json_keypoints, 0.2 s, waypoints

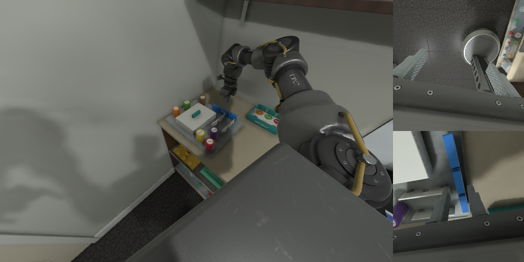R 567 -578 110, 0 0 -100, 27 -96 0, 32. L 305 392 368, 0 0 -100, 0 -100 0, 110. Base. Head -34 50. Camera 114 -43 633, 53 -36 -77, -56 -83 0
{"right": {"points": [566.2, -578.2, 230.2, 559.7, -553.3, 110.1, 573.6, -603.6, 110.2]}, "left": {"points": [305.3, 391.7, 488.0, 305.2, 326.7, 368.0, 305.2, 456.7, 368.0]}, "base": [0.0, 0.0, 0.000], "head": [-0.598, 0.872]}

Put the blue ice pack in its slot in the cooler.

{"right": {"points": [563.9, -579.7, 178.1, 556.2, -554.4, 58.1, 570.8, -604.6, 58.0]}, "left": {"points": [305.2, 390.7, 487.6, 305.1, 325.8, 367.6, 305.2, 455.8, 367.6]}, "base": [0.0, 0.0, 0.001], "head": [-0.586, 0.871]}
